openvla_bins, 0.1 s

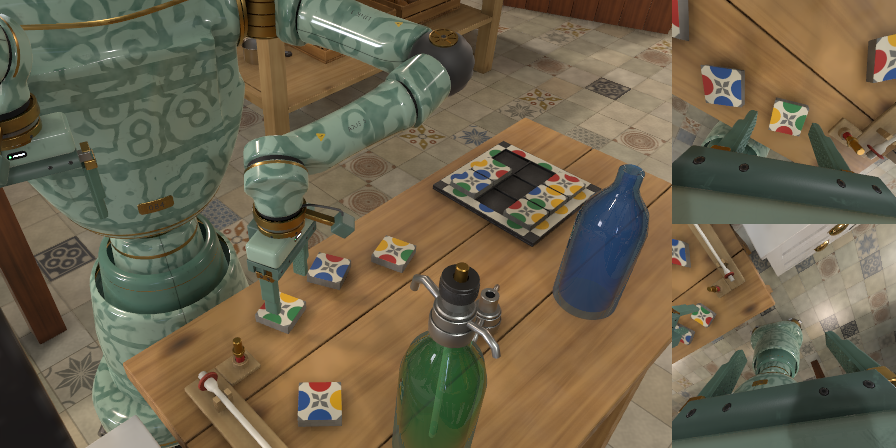R -334 -3 707, 0 76 65, -89 29 -34, 110. L -71 89 884, 1 75 66, -42 60 -68, 72. Base. Camera 1465, -1 -76 -65

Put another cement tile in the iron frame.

128 128 128 128 128 128 255 127 130 129 128 128 128 168 128 128 128
